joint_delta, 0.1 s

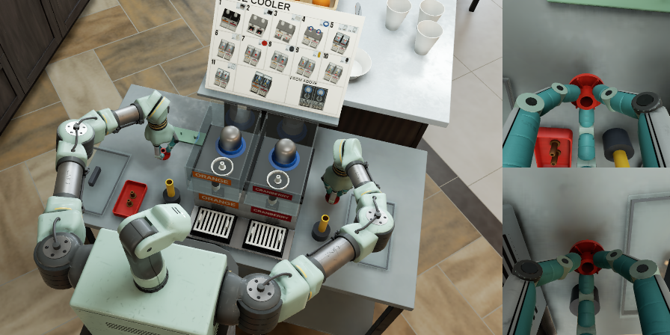R joints 75 45 -88 67 -124 92 -58, 580 -377 74, 0 0 -100, -60 -80 0, 16, tips 0 -15 146, 15 8 147, -13 8 146. L joints 82 25 -103 60 -114 85 -45, 619 208 68, 1 0 -100, 54 -84 0, 16, tips 0 17 146, 14 -8 146, -14 -8 146. Torso joints 385. Base. Camera -309 -235 1512, 54 8 -84, 21 -98 4

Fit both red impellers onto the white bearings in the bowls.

R584536482561502585485485t500507497i489495495m510495495 L576528494578507564514485t500493497i491506495m509505495 B500500500
